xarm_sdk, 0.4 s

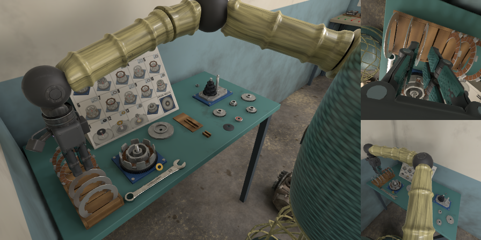R 639 386 151, 0 0 -100, 99 -16 0, 20. Base. Camera 179 522 597, 51 -62 -60, -78 -63 -1
arm.set_servo_cartesian([639.0, 385.8, 150.8, -179.8, 0.0, 80.6])
arm.set_gripper_position(152)
base.move(0.0, 0.0, 0.0)

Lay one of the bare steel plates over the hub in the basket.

arm.set_servo_cartesian([639.7, 385.1, 121.3, -179.8, 0.0, 80.6])
base.move(0.1, 0.0, 0.0)
